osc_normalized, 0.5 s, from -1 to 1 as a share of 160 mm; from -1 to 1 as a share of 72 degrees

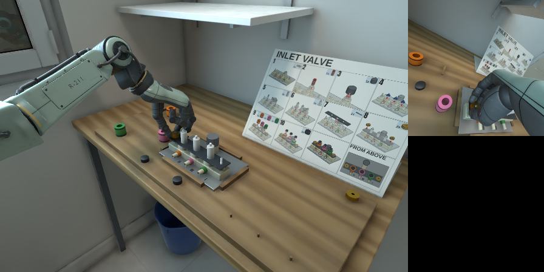R 462 -327 89, 1 -2 -100, 24 -97 2, 13, tips 16 40 148, 31 67 149, 8 76 150, -13 52 68. Base. Camera -177 -351 448, 85 -8 -52, -11 -99 -2

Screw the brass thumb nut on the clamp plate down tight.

[-0.003, 0.001, 0.003, -0.004, -0.003, -0.144, 1.00, -0.032, -0.002, -0.001, -0.002, -0.004, -0.001, 0.003, 0.003, 0.000, 0.000, 0.000, 0.000, 0.000, 0.000, -0.001]
